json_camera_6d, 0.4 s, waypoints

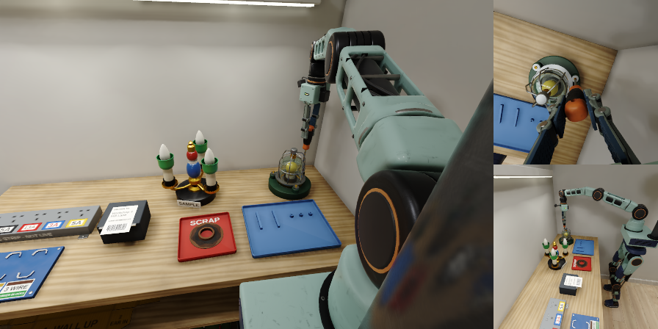R 240 -128 901, -1 85 53, 75 -34 56, 31. Base. Camera 580, 2 -86 -51
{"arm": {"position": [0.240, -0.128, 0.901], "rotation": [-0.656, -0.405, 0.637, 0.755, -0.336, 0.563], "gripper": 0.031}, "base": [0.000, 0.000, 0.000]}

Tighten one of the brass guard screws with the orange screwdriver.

{"arm": {"position": [0.242, -0.124, 0.903], "rotation": [0.258, -0.505, 0.823, 0.966, 0.148, -0.212], "gripper": 0.000}, "base": [0.000, 0.000, 0.000]}
